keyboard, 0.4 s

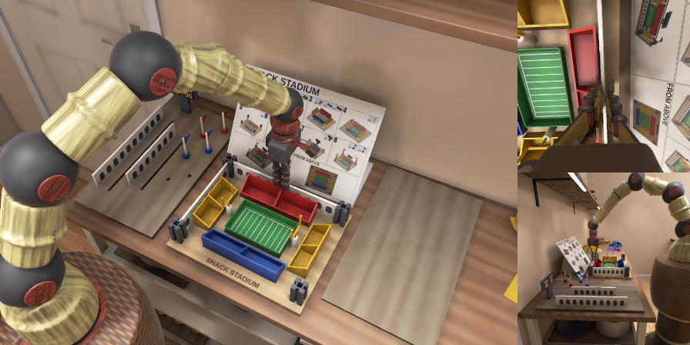R 56 995 813, 1 100 0, 49 0 87, 5. Base. Camera 1085, -1 76 65, 100 1 0

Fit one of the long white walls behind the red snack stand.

> z15
